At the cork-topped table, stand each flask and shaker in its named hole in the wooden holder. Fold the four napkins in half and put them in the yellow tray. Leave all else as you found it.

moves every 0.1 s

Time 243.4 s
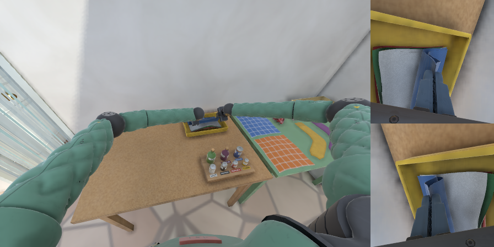C543 R568670454487580558517560422002e652569337 L513670442487580558483441579002e416591344 E488542

R502511487502500500500 L501510488502500500500
R502509488502500500500 L501510488502500500500
R502510488502500501500 L501510488502500501500
R501510489503500501500e497509501 L502511488502500501500
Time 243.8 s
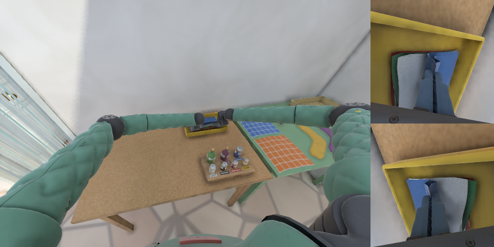C543 R569676449486579560517562423002e654572335 L514676437487579560484438577002e415594343 E488542

R501510489 L502509489502500500500
R501508489502500500500 L501509489502500500500
R501506491 L500507491
R501504493501500500500 L500504493501500500500
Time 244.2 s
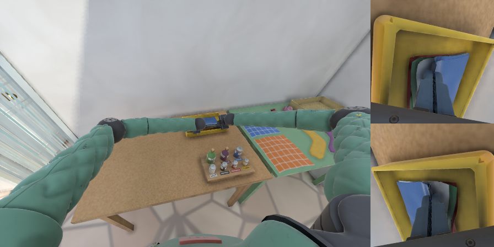C543 R569680445486577562517564425002e656575333 L514680433487577562484436576002e415597342 E488542

R500503495 L500502496501500500500
hold
hold
hold
R500498499500500500512 L499498498500500500512
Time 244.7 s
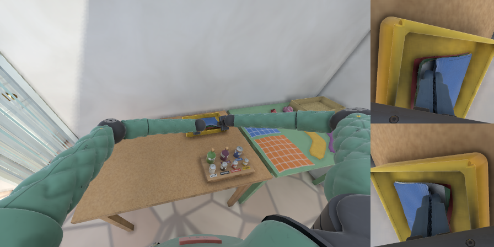C543 R570682444486577563517564425002e656576332 L515682432486577563484436575002e415598342 E488542

hold
hold
hold
hold
hold
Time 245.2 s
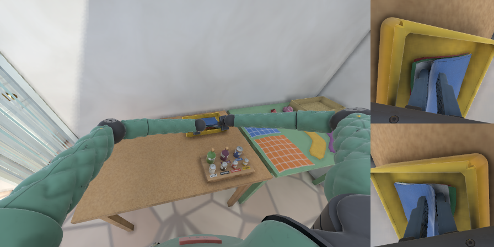C543 R570682444486577563516564425014e656575332 L515682432486577563484436575014e415598342 E488542

R499496497 L500496497
R499494495 L500494496
R500491493 L501491493
R501489491 L501489491
